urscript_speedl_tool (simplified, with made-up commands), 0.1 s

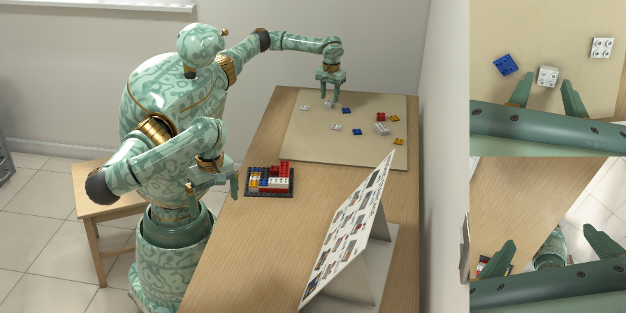R -97 910 1152, 1 100 0, -85 1 -53, 110. L 325 1091 2031, -1 100 -1, -80 0 60, 46. Base. Camera 1144, -3 56 83, 100 5 0

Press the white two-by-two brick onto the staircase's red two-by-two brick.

right: speedl(in_tool([0.000, 0.000, 0.000, 0.00, 0.00, 0.00]), a=5)
right: rq_move(0)
left: speedl(in_tool([0.000, 0.000, 0.000, 0.00, 0.00, 0.00]), a=5)
left: rq_move(149)
set_base([0.000, 0.000, 0.00])
